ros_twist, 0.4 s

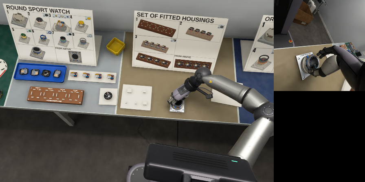R 443 -86 51, 0 1 -100, -40 92 1, 47, tips 13 9 105, 20 69 106, 5 69 105, -8 34 56. Base. Camera 65 110 1165, 36 0 -93, -3 -100 -1

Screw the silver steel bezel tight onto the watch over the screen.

twist: {linear: {x: -0.026, y: -0.019, z: 0.066}, angular: {x: 0.00, y: -0.18, z: 0.00}}
gripper: {position: 0.069}
thumb: {thumb_x: 0.000, thumb_y: -0.028, thumb_z: 0.000}
index: {index_x: 0.000, index_y: 0.027, index_z: 0.000}
middle: {middle_x: 0.000, middle_y: 0.027, middle_z: 0.003}
ring: {ring_x: 0.000, ring_y: 0.000, ring_z: 0.000}
cmd_vel: {linear: {x: 0.000, y: 0.000}, angular: {z: 0.000}}
